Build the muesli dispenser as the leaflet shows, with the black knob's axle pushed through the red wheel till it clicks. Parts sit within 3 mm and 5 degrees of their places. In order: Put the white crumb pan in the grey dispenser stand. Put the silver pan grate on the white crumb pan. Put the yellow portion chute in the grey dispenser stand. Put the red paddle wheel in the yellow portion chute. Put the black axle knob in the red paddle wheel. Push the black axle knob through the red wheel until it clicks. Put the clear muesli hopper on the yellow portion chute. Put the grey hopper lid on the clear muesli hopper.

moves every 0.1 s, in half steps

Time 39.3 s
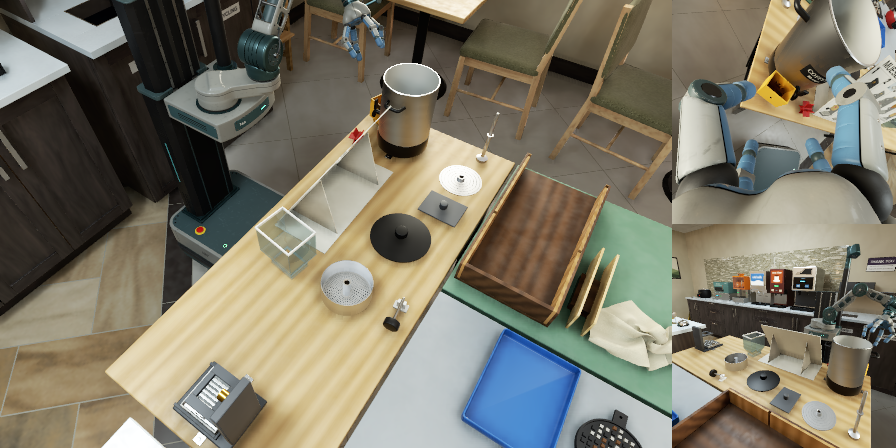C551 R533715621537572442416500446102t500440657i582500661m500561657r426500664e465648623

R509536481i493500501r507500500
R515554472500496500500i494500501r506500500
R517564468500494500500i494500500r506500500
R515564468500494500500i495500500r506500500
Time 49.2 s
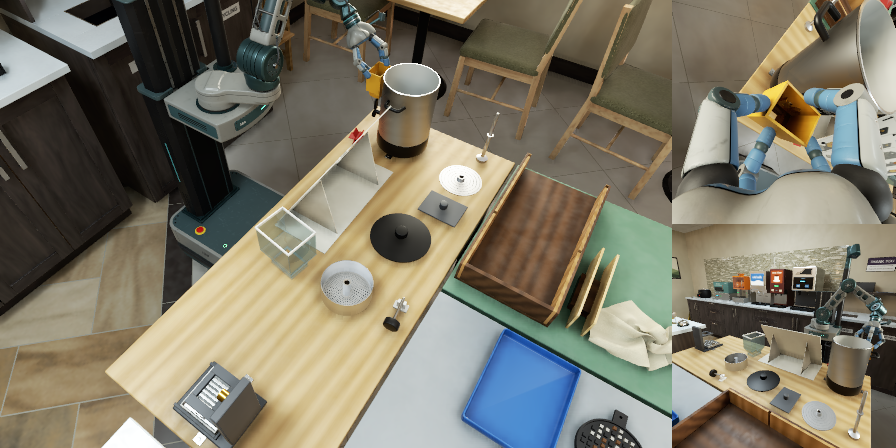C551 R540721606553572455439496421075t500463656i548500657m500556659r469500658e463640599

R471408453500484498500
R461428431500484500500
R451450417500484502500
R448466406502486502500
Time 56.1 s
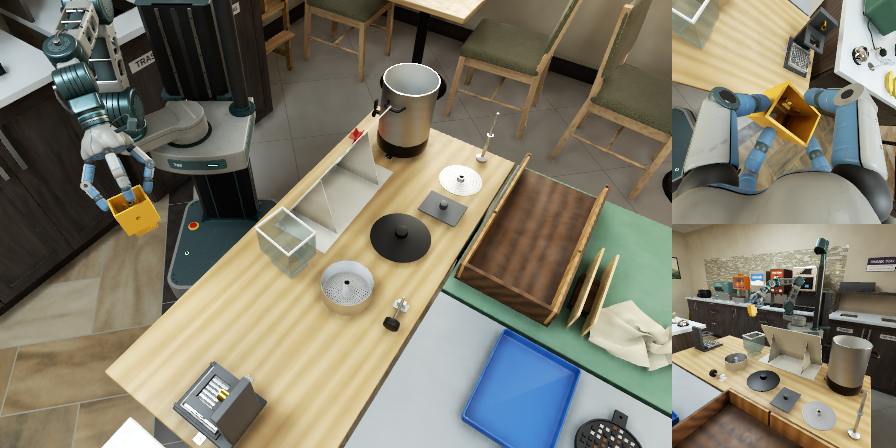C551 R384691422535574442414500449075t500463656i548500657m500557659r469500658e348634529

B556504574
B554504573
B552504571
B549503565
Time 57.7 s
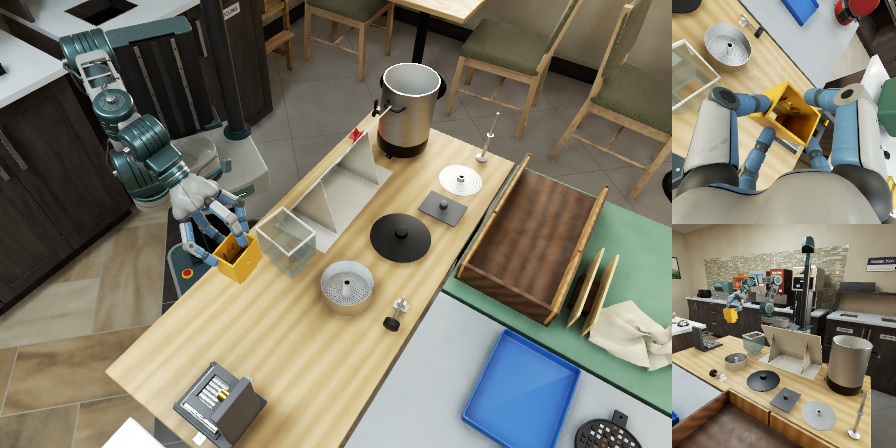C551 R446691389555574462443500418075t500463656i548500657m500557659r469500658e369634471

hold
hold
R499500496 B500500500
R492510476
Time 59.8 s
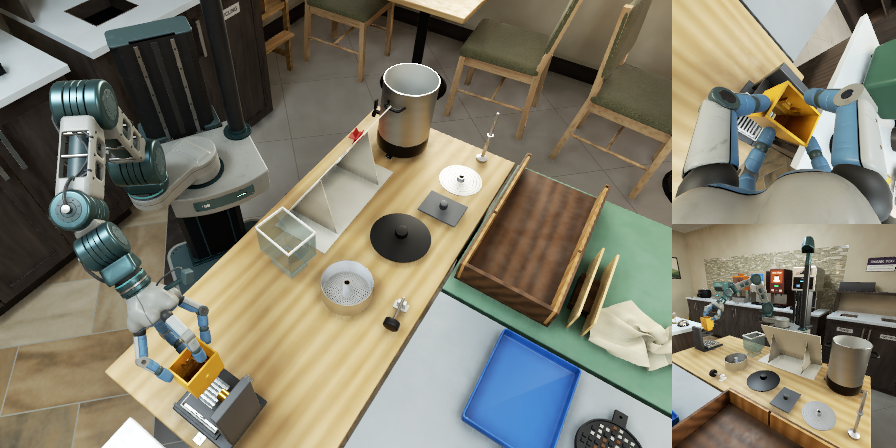C551 R430713336552572454439492421075t500463656i548500657m500557659r469500658e381635428

hold
hold
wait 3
R512508490
R521518481500500502500
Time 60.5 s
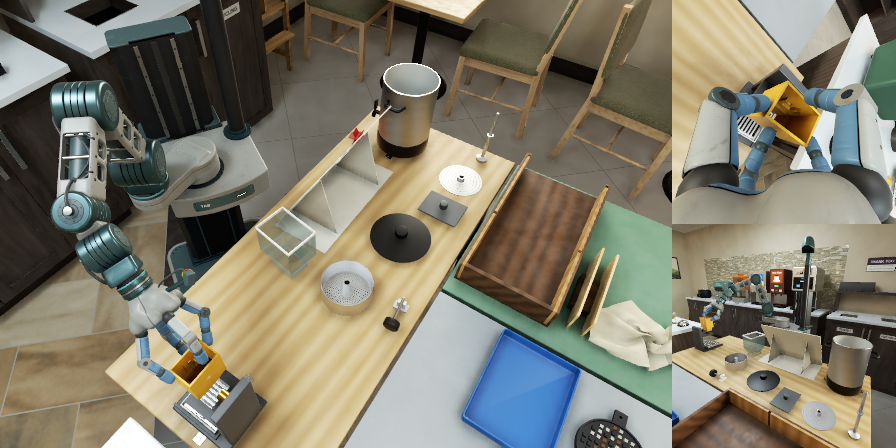C551 R432714335552572454439492421075t500463656i548500657m500557659r469500658e381635427

R522526479
R515526484
R507526493
R502528498
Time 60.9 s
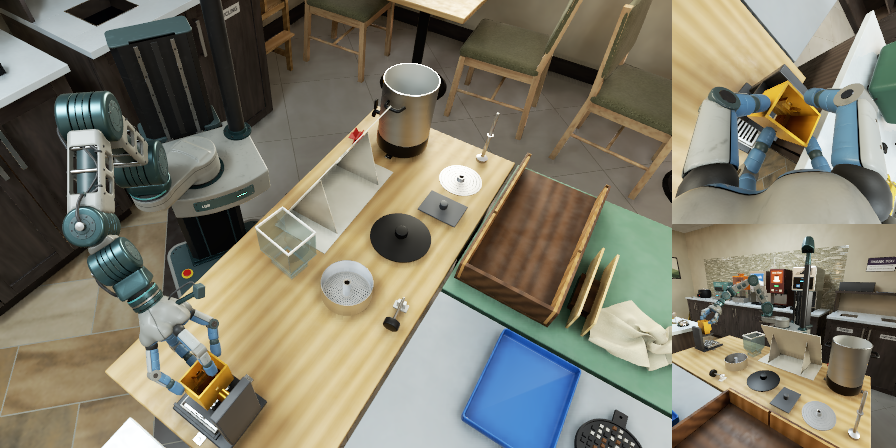C551 R434720332551573454439492421075t500463656i548500657m500557659r469500658e384637422

R500528500
R500526500
R500520500
R500514500
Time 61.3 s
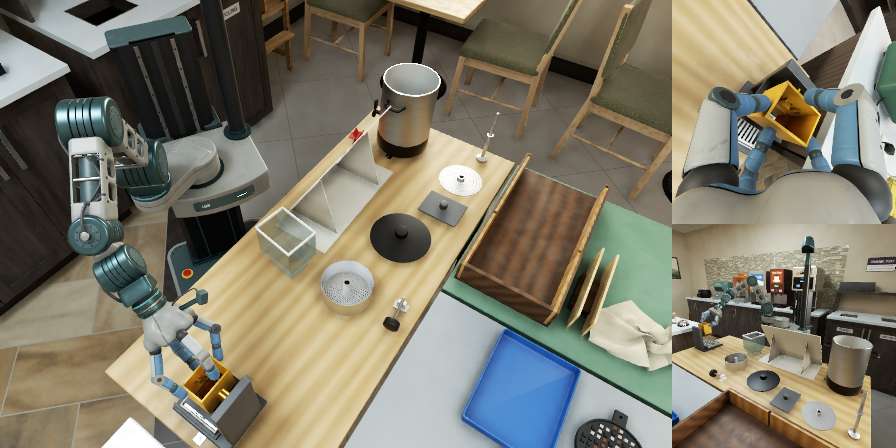C551 R434725332551572453439492421075t500463656i548500657m500557659r469500658e385638419

R500508502
hold
hold
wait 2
Rt500484500i502500500m500513500r492500500
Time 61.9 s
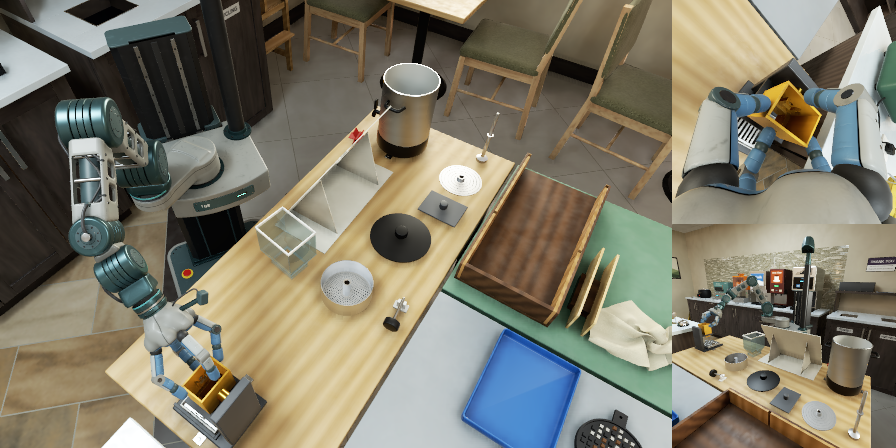C551 R434726332551572453439492421075t500463656i548500657m500557659r469500658e385639419

Rm500515499r494500499
Rt500484500m500515499r493500499
Rt500494500m500506499r491500500
Rt500501501m500498499
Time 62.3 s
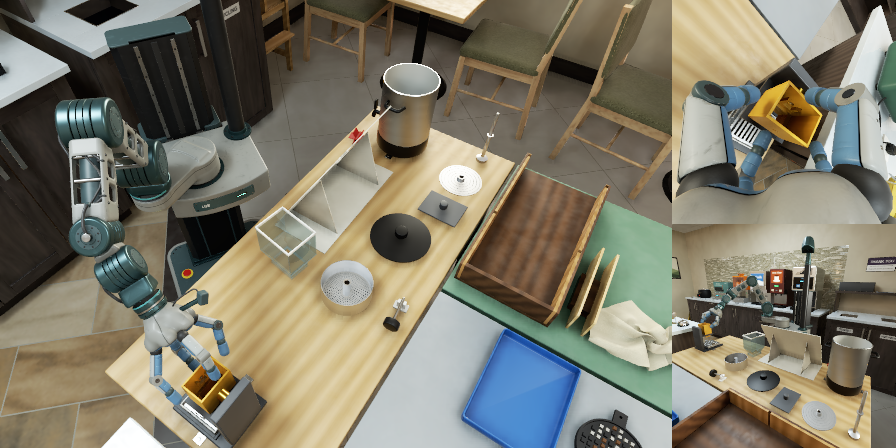C551 R434726332551572453439492421106t500446656i549500657m500571658r459500657e385639419

Rt500504501m500495499
Rr497500500
hold
hold
hold
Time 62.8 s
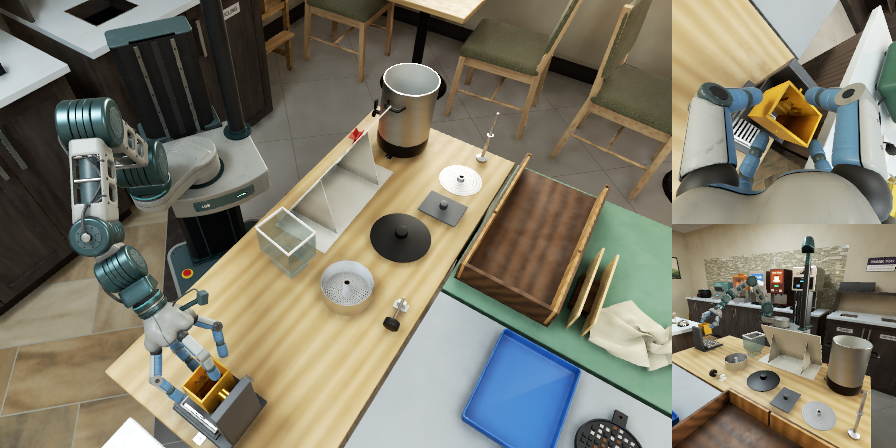C551 R434726332551572453439492421097t500450657i549500657m500566657r455500657e385639419

R488484510
R478468521
R474462524
R478466521
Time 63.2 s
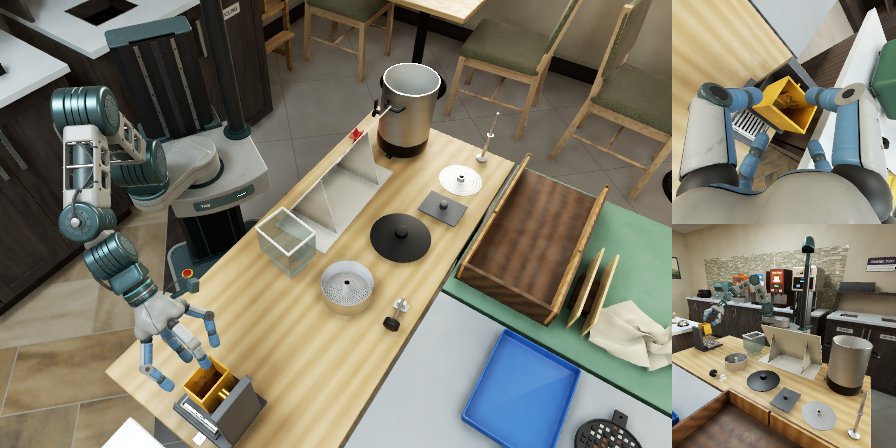C551 R430720336551572453439492421097t500450657i550500657m500566657r455500657e382636424

R484476514500500500500
R488484510
hold
hold
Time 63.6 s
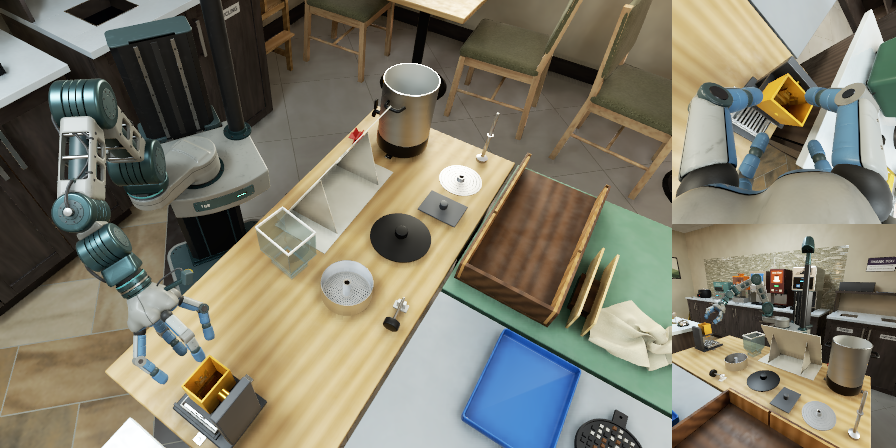C551 R428717338551572453439492421097t500450657i550500657m500566657r455500657e380634428

hold
hold
R513494522500496502500t500506500i529500502m500494500r470500503
R529490547499490506500t500512500i575500481m500488500r421500481
R543484572499484508500t500512500m500488500e502486551
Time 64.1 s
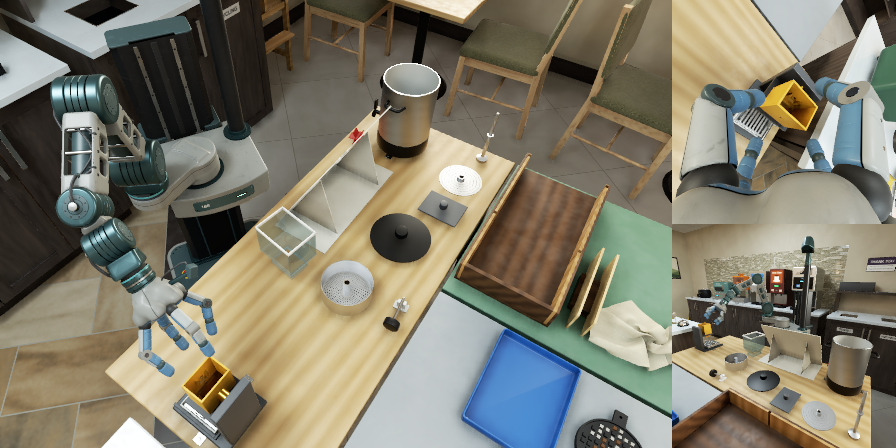C551 R431716343551573454442490419086t500456657i581500659m500561658r423500660e381633432

R551482585498480510500t500511500m500488500e500486559
R552480592498480510500t500511500m500488500e502486563
R558480593500480510500t500511500m500488500e502488559
R560482593500480512500t500512500m500488500
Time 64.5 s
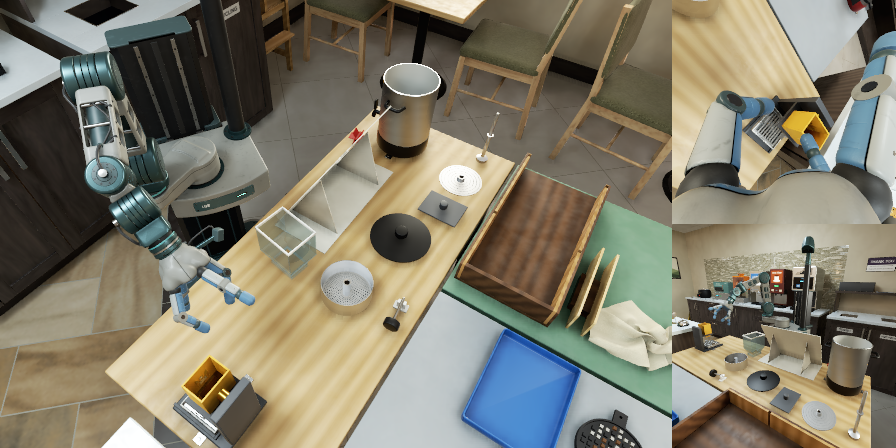C551 R442712362552576461455485412056t500471657i623500639m500547658r377500639e381630445

R558482591500478512500t500510500m500488500
R558482593500478512500t500505500m500488500
R560484591500478512500t500503500m500488500
R560484591500478512500m500487500
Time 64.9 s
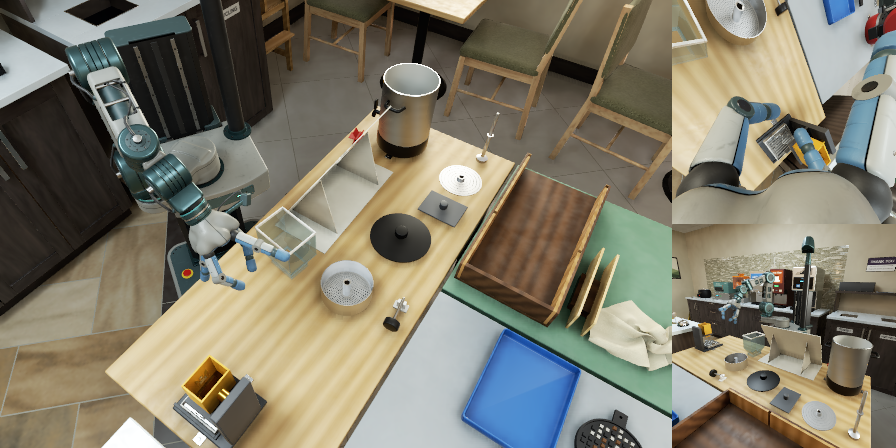C551 R455708382550580468471481406033t500480657i624500638m500532658r376500638e380630455

R560484591500478512500m500487500
R560482593500478512500t500503499m500496498
R560482593500478512500t500510495i498500502m500487493r502500502
R558484593500478512500t500502499i500500499m500496498r500500499
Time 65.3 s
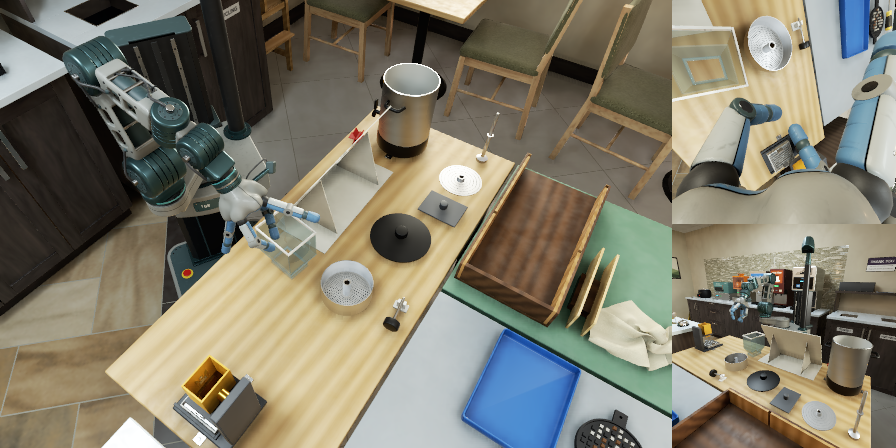C551 R468704403547585476489478403016t500485656i624500639m500520655r377500639e378632457

R556484592498478512500t500504498i498500502m500489496r502500502
R553480596498478512500t500507496i495500504m500484493r505500504
R549478597498480512500t500510494i493500506m500483491r507500506
R547480599496482512500t500492504i503500498m500508506r497500497
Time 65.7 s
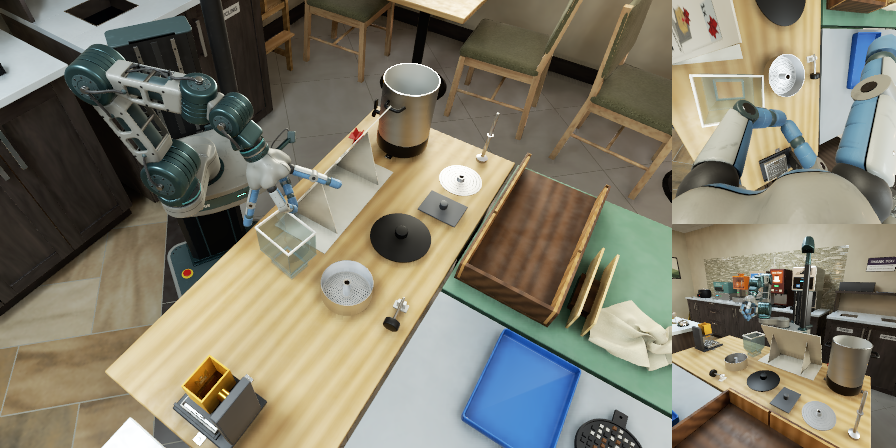C551 R479700423543588481506477403000t500492652i619500643m500506650r381500643e381633450

R544482601494484509500
R542486602494484509500
R542490604492486509500r498500498
R540498604492486509500e591482491
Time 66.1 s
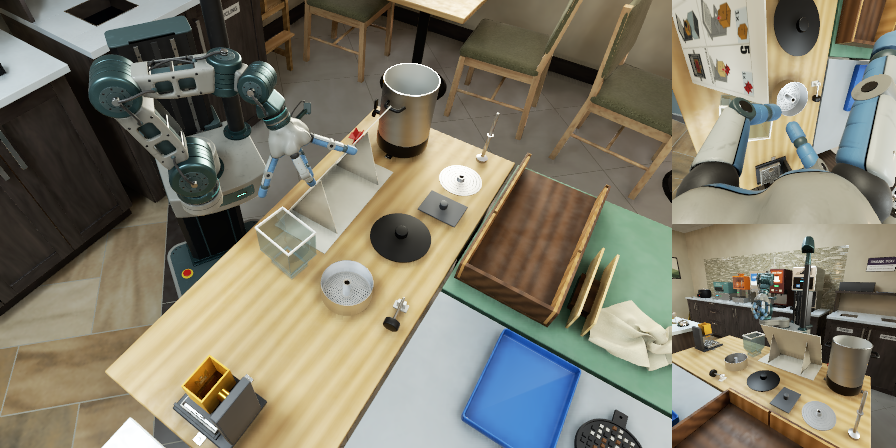C551 R488697445539590482519473406016t500482657i624500639m500517657r376500638e394633441

R537504605491486507500m500501500
R531510604489486504500
R529512608489484504500
R523516609491484505500
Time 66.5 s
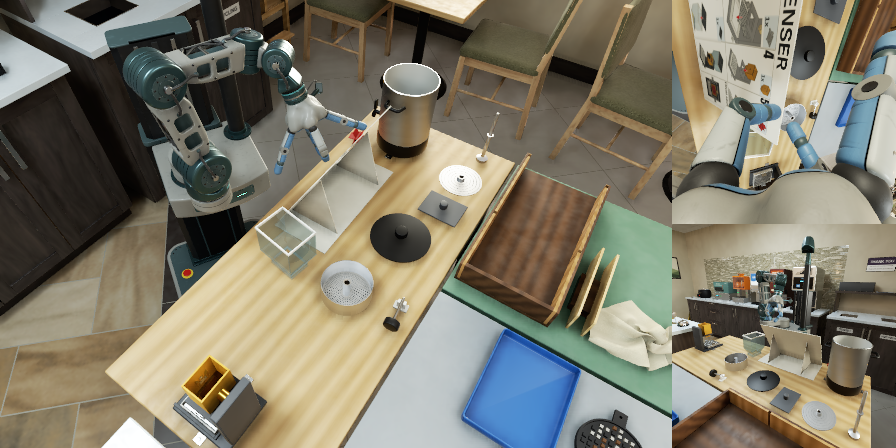C551 R495699468537591480530468410017t500482657i624500638m500518657r376500638e414630446

R517520608491484503500
R513524607492482501500
R509528607492480501500
R505534604492480501500
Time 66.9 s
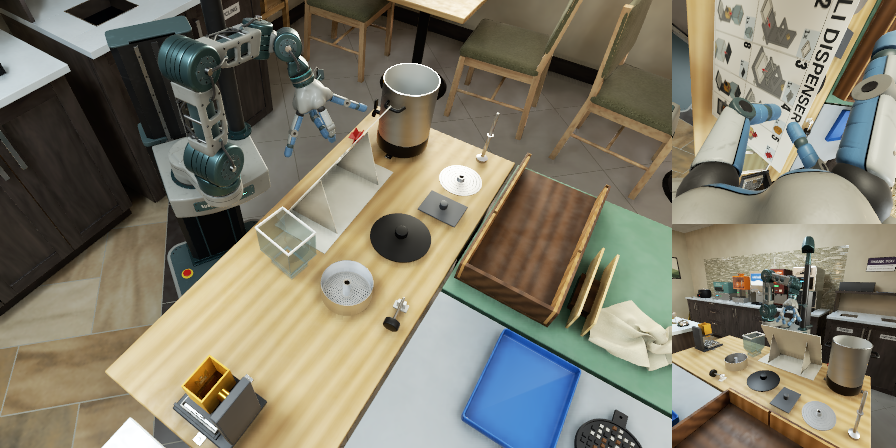C551 R498703489538590479540463416017t500482657i624500638m500518657r376500638e428630459

R506542600492480501500
R510548599494478501500
R512552597494476501500
R515554594494476501500
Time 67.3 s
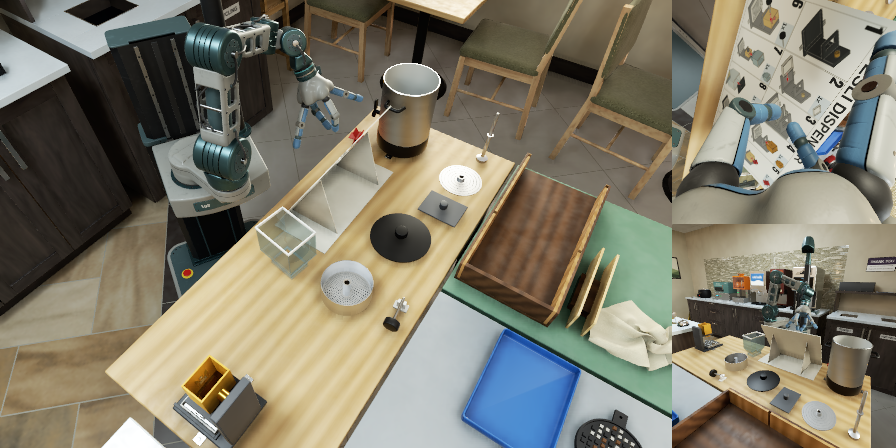C551 R500713511541589479553458426017t500482657i624500638m500518657r376500638e437632476

R517556592494478501500
R519558592494478501500
R522558591494476501500
R524556591494476501500
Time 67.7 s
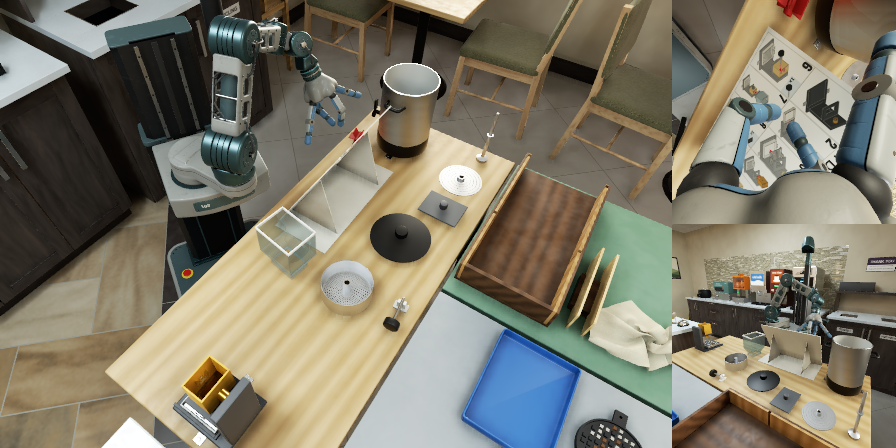C551 R504727533543588480566454440017t500482657i624500638m500518657r376500638e445637495

R526556591494478501500
R528556590492478501500
R528556588492478501500
R527552581492480501500
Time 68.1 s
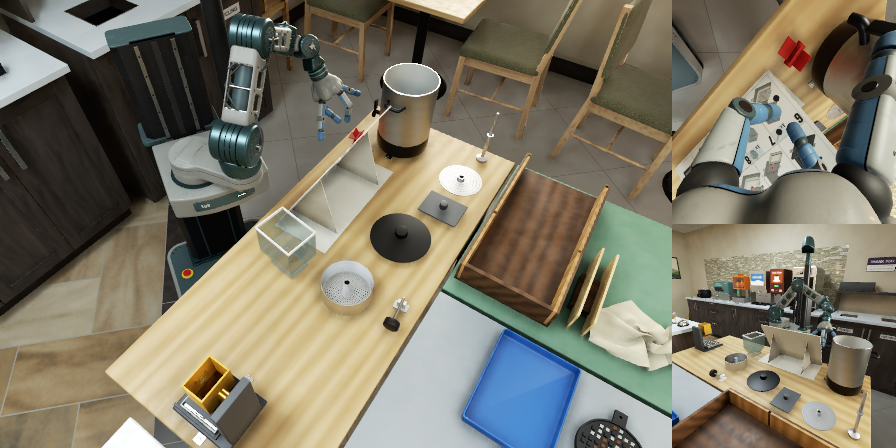C551 R510739553545587482575452455017t500482657i624500638m500518657r376500638e451646514

R525546573494482501500
R523536558496484499500
R519528546498488500500
R513518531498492500500
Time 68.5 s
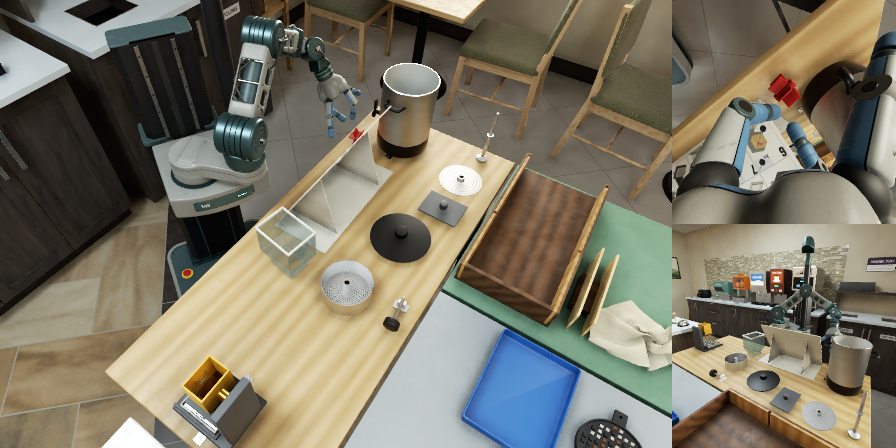C551 R514747565546587482579450465017t500482657i624500638m500518657r376500638e455654528

R507510517
R503504507500498500500
hold
hold
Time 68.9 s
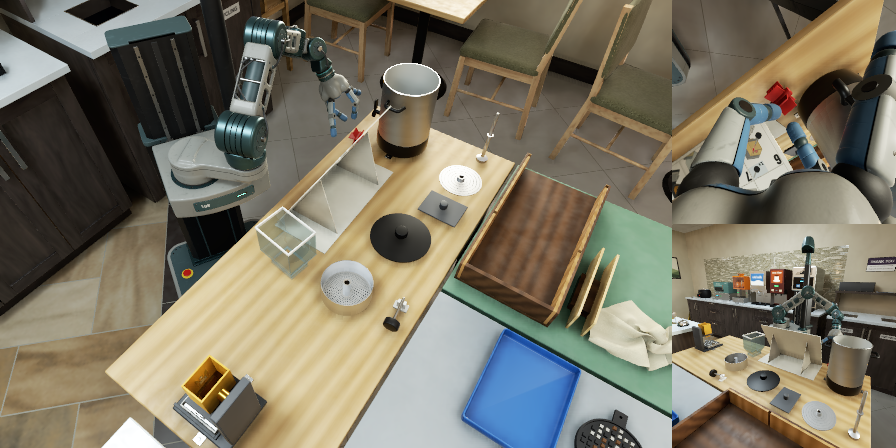C551 R515749569546587483581450468017t500482657i624500638m500518657r376500638e456656530

hold
hold
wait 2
R505516495
R510532489500502498500
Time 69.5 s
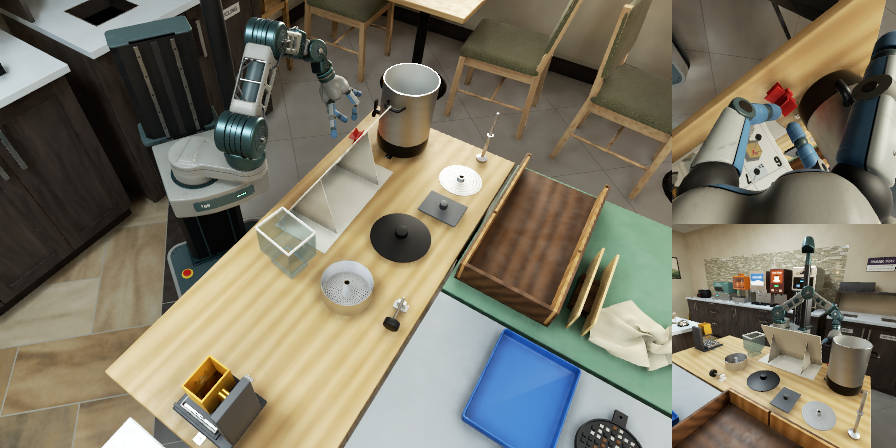C551 R516751568547587483580450467017t500482657i624500638m500518657r376500638e456656530

R516542486
R516540488500502500500
R516536490
R515530494
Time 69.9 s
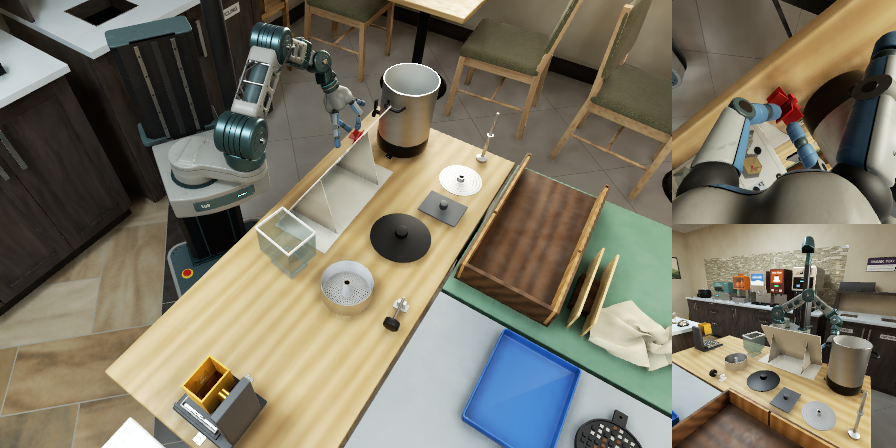C551 R519760566547587482580450466017t500482657i624500638m500518657r376500638e459661531

R511520496
R507512497
hold
hold
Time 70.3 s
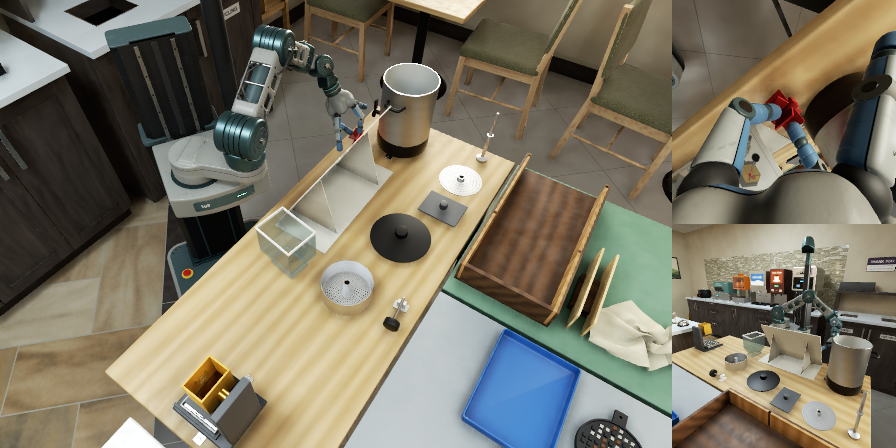C551 R521762565547587482580450466017t500482657i624500638m500518657r376500638e461662532

hold
Rt500509500i503500497m500494500r502500501
hold
Rm500494500
Rm500495500
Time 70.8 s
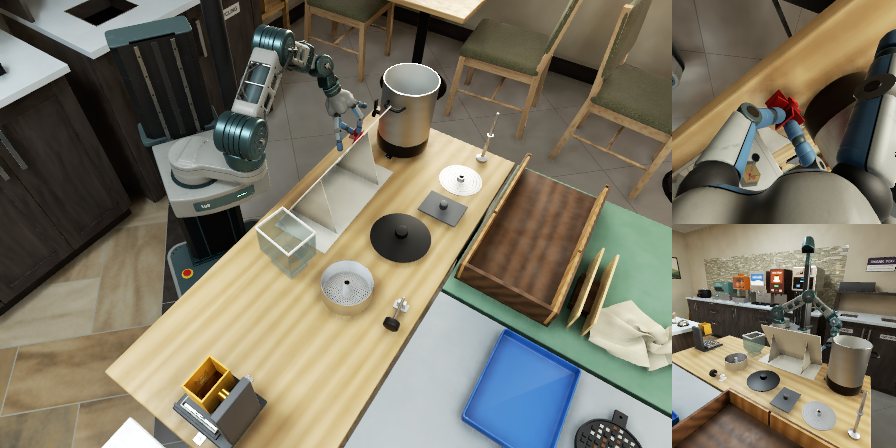C551 R521762565547587482580450466004t500490657i626500636m500513658r378500639e460662532

hold
hold
Rm500497499
Rm500497499
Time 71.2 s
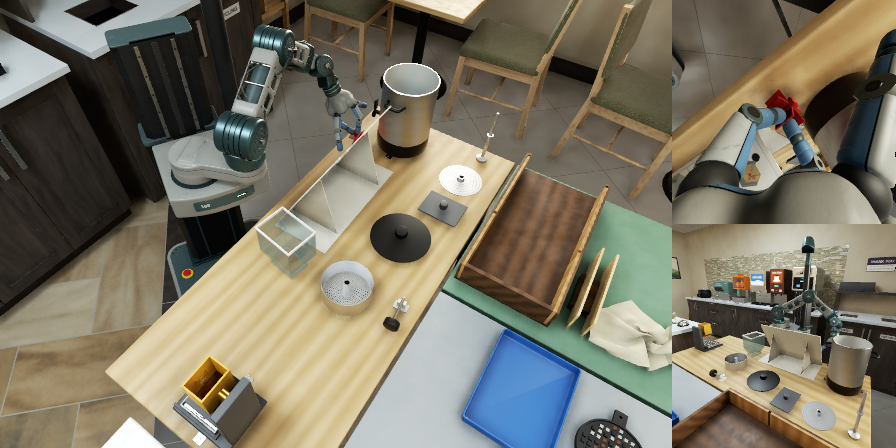C551 R521762565547587482580450466001t500490658i627500636m500510658r378500639e460662532

Rt500501500m500496499
Rm500496498
Rt500502499m500496498
Rt500503498m500496497
R498498500
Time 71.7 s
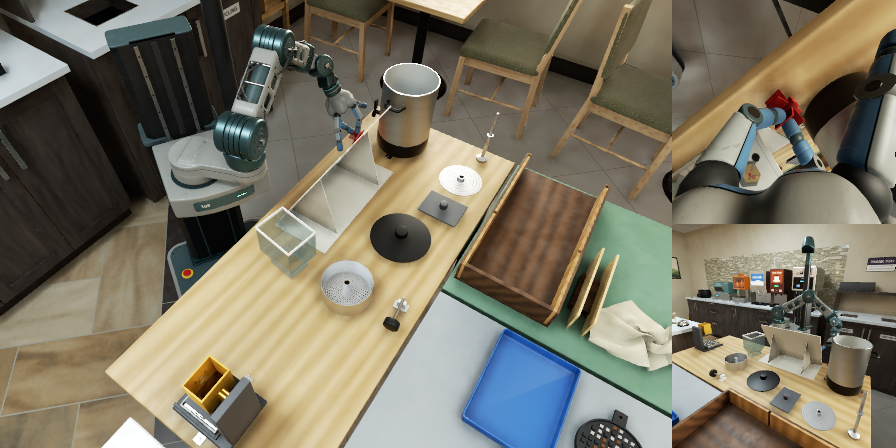C551 R521762565547587482580450466000t500490657i627500636m500509657r378500639e460662532

R491476503
R483452503
R469436493502506500500
R457430477504514503500
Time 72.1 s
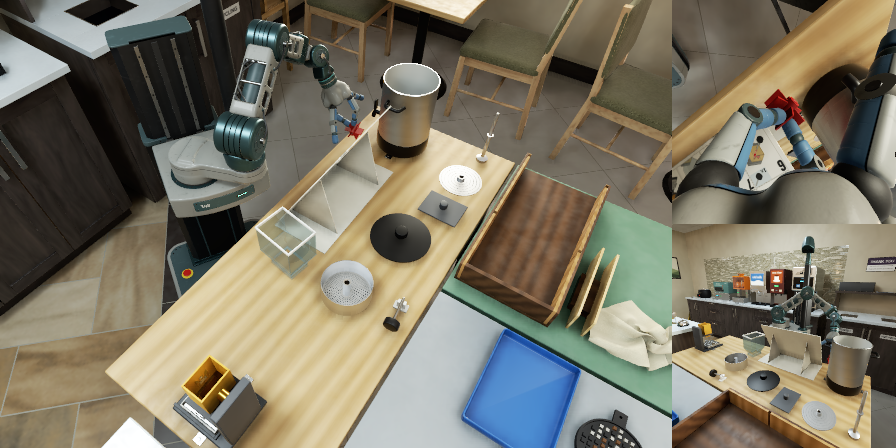C551 R517753565547587482579450465000t500491657i627500636m500509657r378500639e457657529

R451430453505520505500
R450434435505522505500
R454440420505524507500
R460446412505524507500
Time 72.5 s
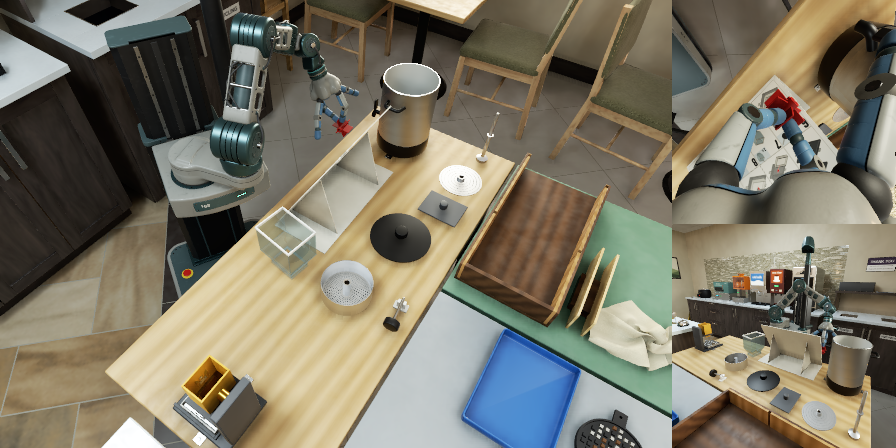C551 R505738550540590480574456449000t500491657i627500636m500509657r378500639e451646514

R464450409505524507500
R467452405505524507500
R469452404505524507500
R471454404505524507500
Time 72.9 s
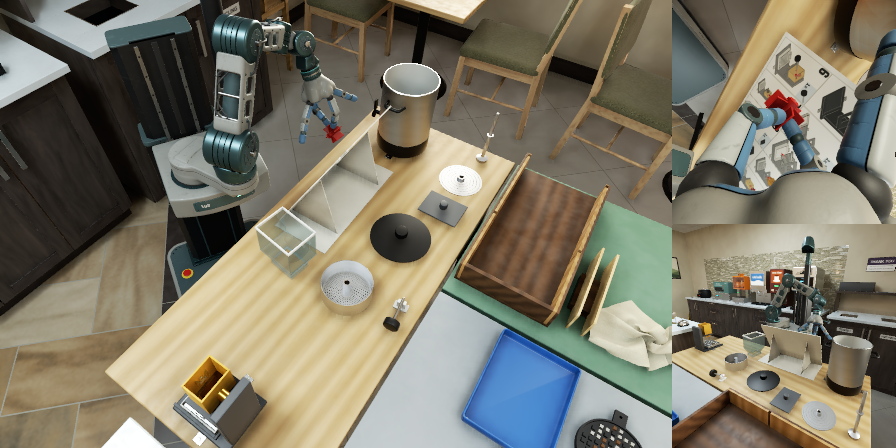C551 R498727530533592478566461435000t500491657i627500636m500509657r378500639e445637495

R471454404505522507500
R470456402505522509500
R470456402505524509500
R471456402505524509500
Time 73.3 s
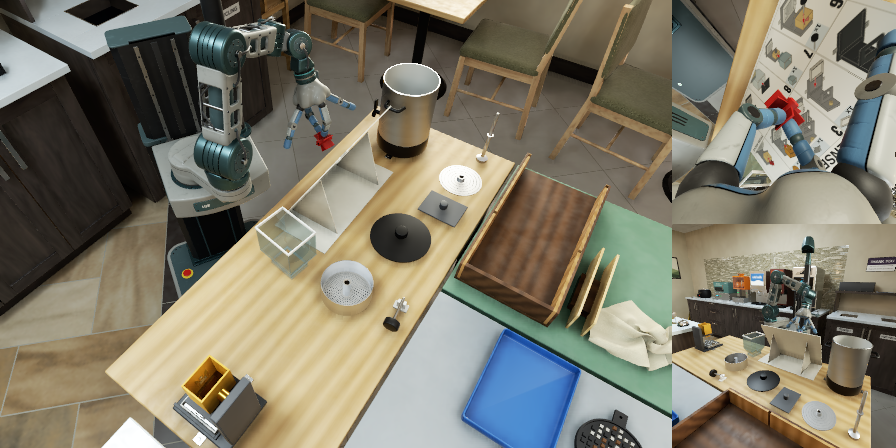C551 R493719512525594478558467425000t500491657i627500636m500509657r378500639e438632475

R471456402505524509500
R470456402505524509500
R468458401505524509500
R468460401503524509500
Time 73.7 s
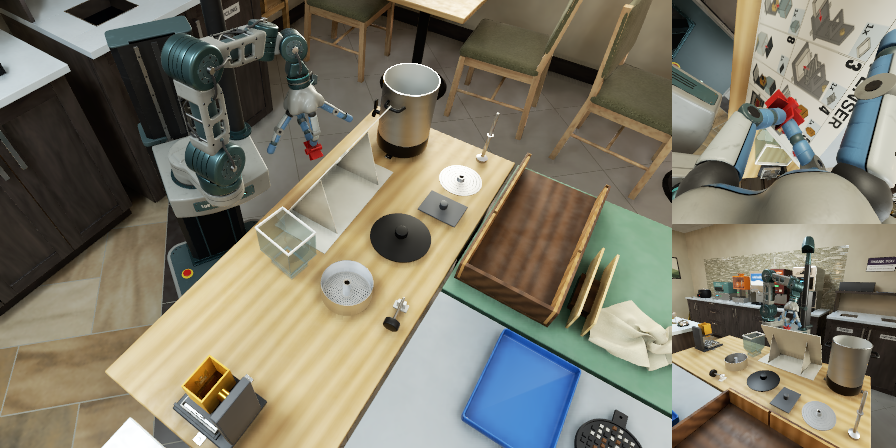C551 R485709489515597479544475414000t500491657i627500636m500509657r378500639e428630458

R466464401503522509500
R463468403505522507500
R462474400505522507500
R460478398503522507500
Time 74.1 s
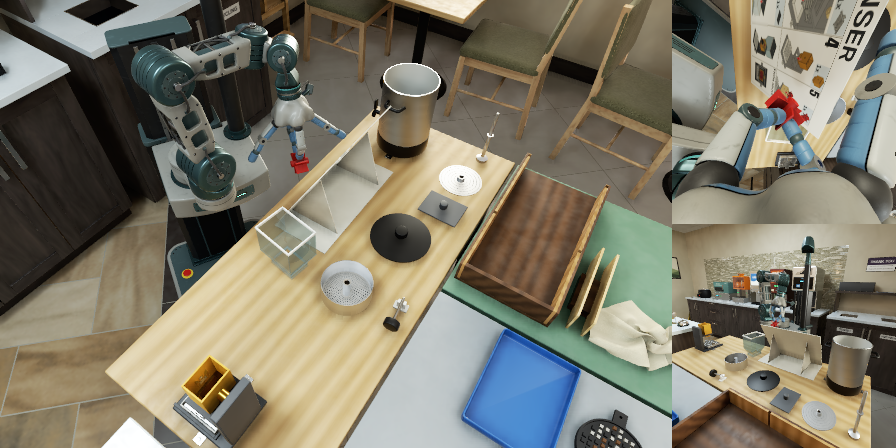C551 R478703471508598481533480408000t500491657i627500636m500509657r378500639e415630447

R462486397501522504500
R465494395502522500500
R469502394502520498500
R473506392501520496500
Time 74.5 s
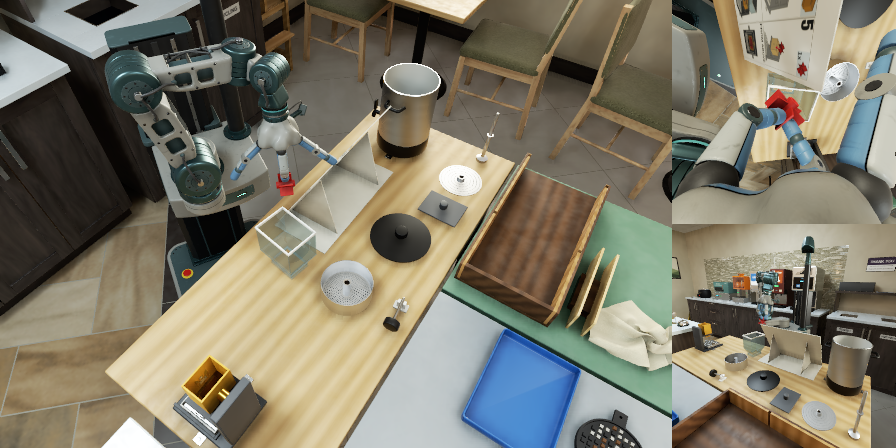C551 R469701445505598483517483403000t500491657i627500636m500509657r378500639e401631443

R475506393501520494500
R477506393501520492500
R477506393501518492500
R477506393502518490500
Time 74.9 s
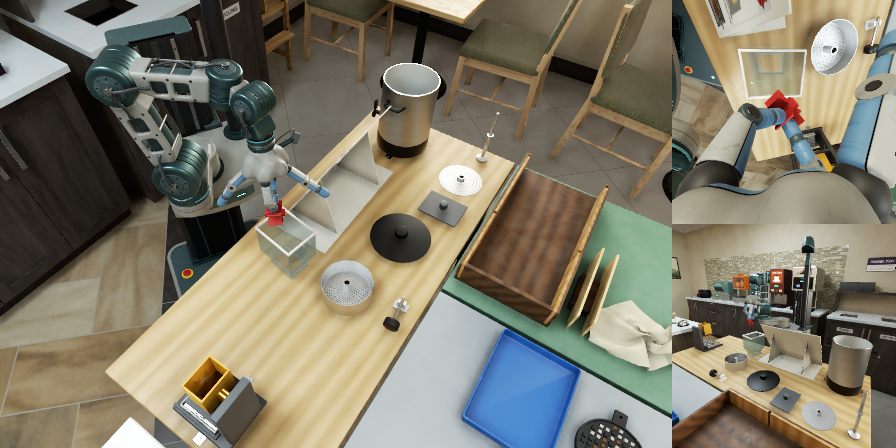C551 R465703422507598484502484401000t500491657i627500636m500509657r378500639e391631448

R477504393504520490500
R477500393504520490500
R477500393504520490500
R477500393503520492500
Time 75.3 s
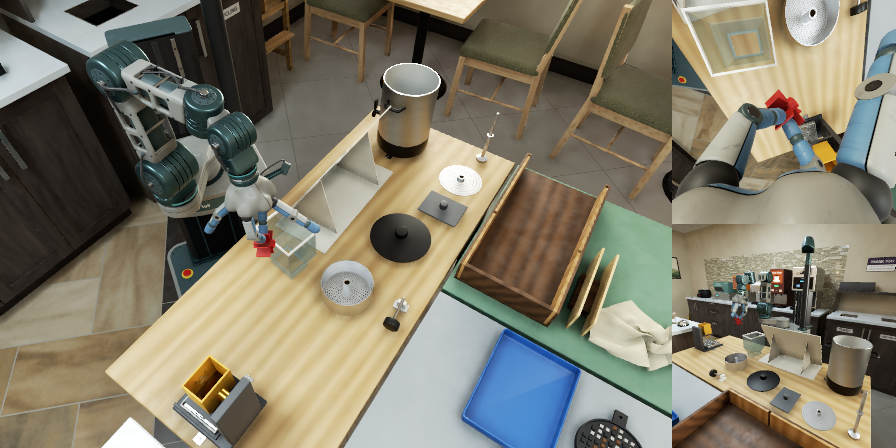C551 R460703399511598486486488402000t500491657i627500636m500509657r378500639e393630450

R477500393503520492500e520498465
R477500393503520492500
R475500393503520492500
R479500393503520492500
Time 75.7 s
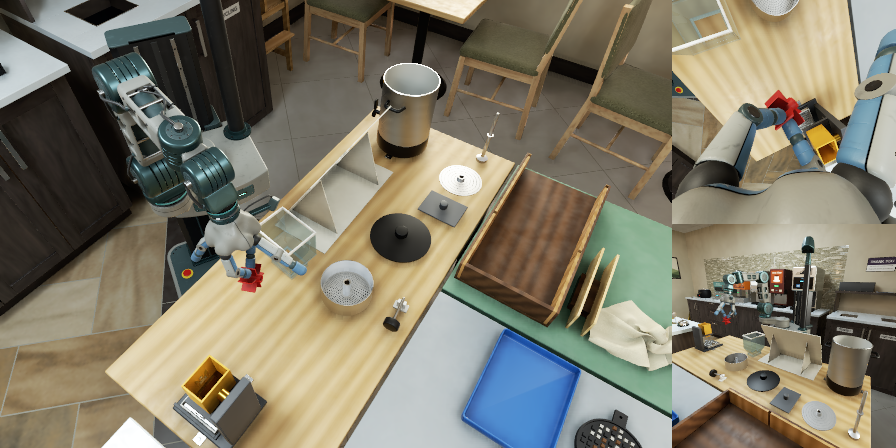C551 R455703376514598488471492404000t500491657i627500636m500509657r378500639e398630440

R479500393503518492500
R477498395503518492500
R479498403503518494500
R484498414503516496500
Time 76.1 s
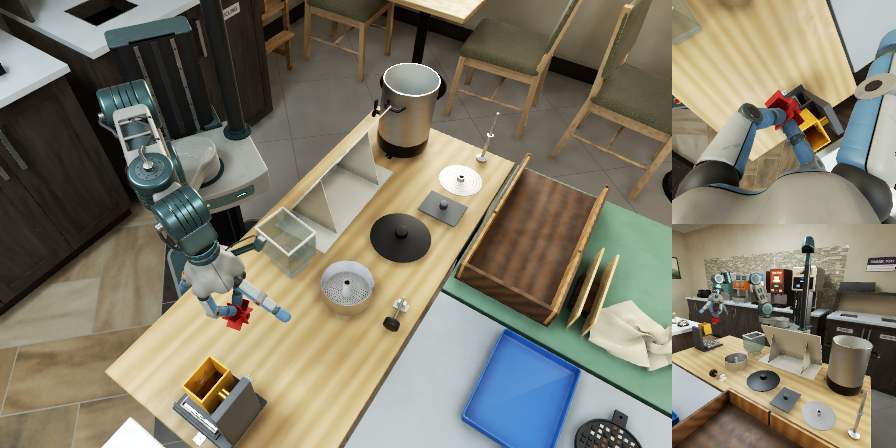C551 R450703354517598490459497409000t500491657i627500636m500509657r378500639e403635425

R487500431503512496500
R486500447501510496500
R492498464500508498500
R495498479500504498500
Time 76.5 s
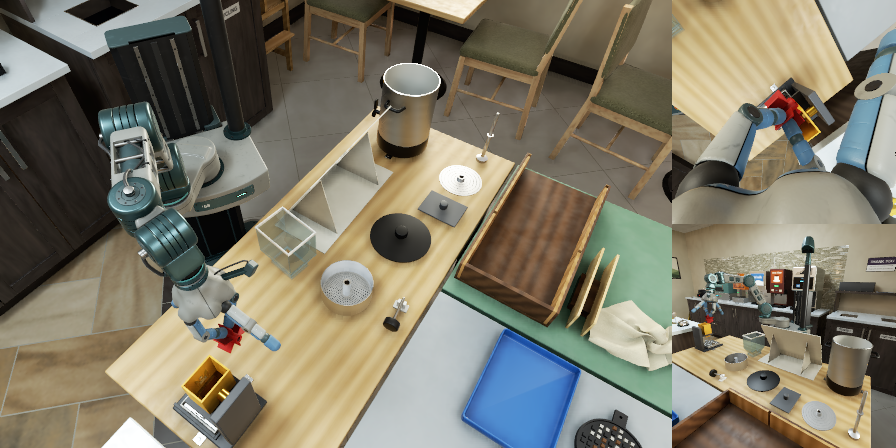C551 R448702344517598490453499412000t500491657i627500636m500509657r378500639e405639415

R498500489
R499500496
hold
hold
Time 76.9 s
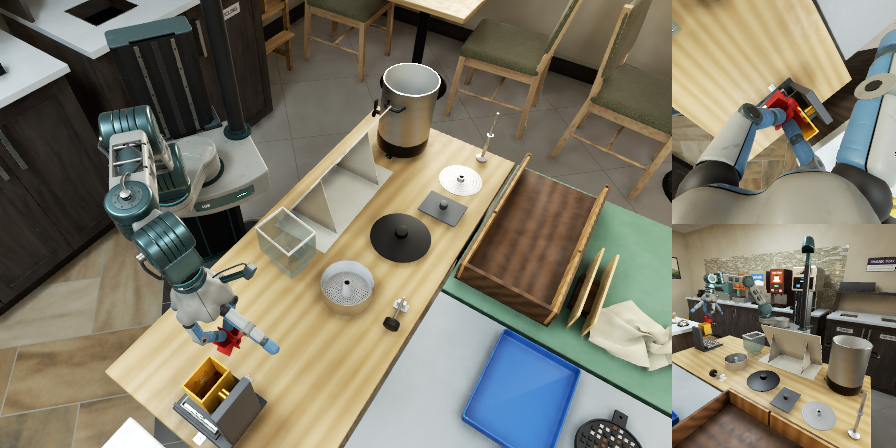C551 R448703343518598490453500412000t500491657i627500636m500509657r378500639e405640413

hold
hold
B504500495
B514500482
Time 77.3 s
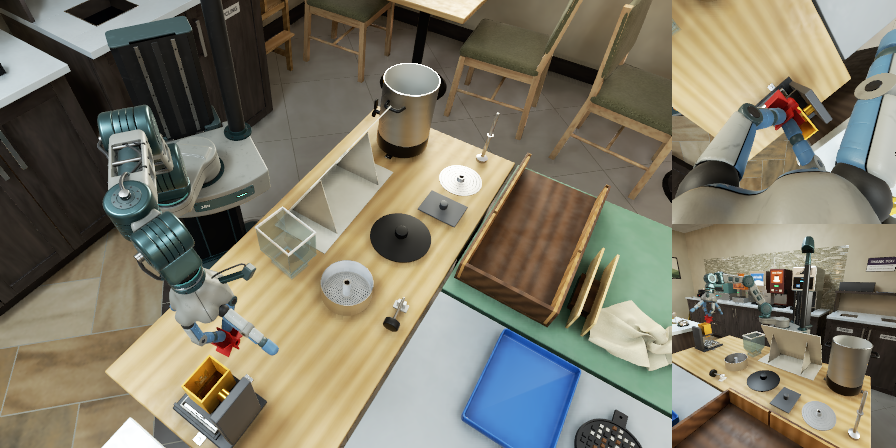C551 R447702342518598489452499412000t500491657i627500636m500509657r378500639e405640413

B525499468
R497504495 B528499462
B521499472
R499496504
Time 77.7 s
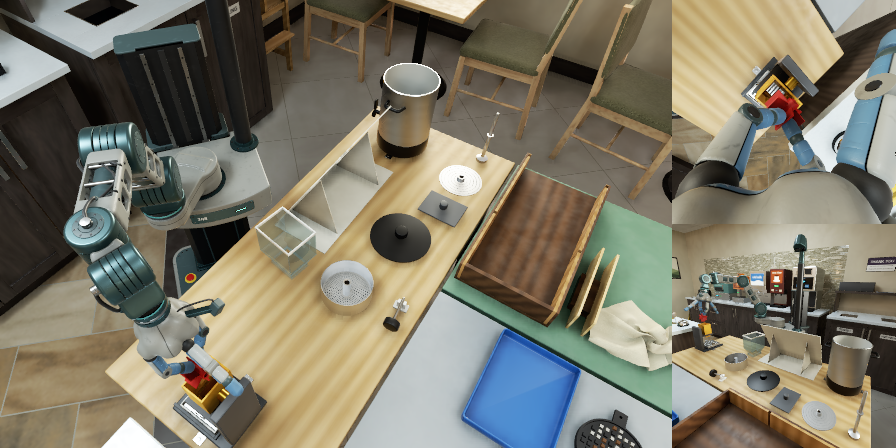C551 R434703327517598488444500417000t500491657i627500636m500509657r378500639e400640403

R503496505
hold
hold
hold
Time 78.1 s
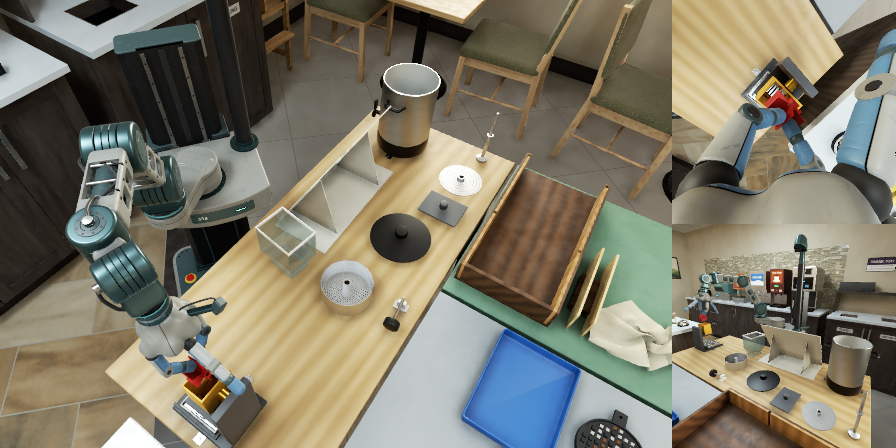C551 R436703328517598488444500417000t500491657i627500636m500509657r378500639e401640402

hold
R500514500
R500530498500502500500
R500534498
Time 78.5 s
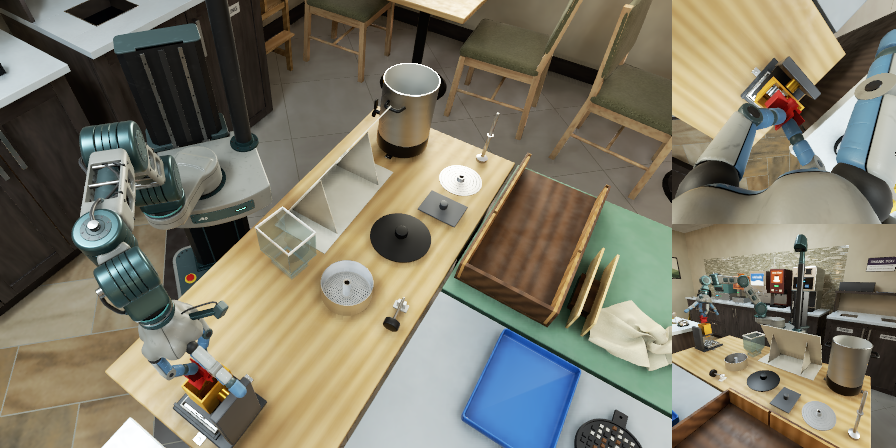C551 R436707328517598488444500417000t500491657i627500636m500509657r378500639e401640403

R500528500500502500500
R500520500
R502512500500500498500
hold
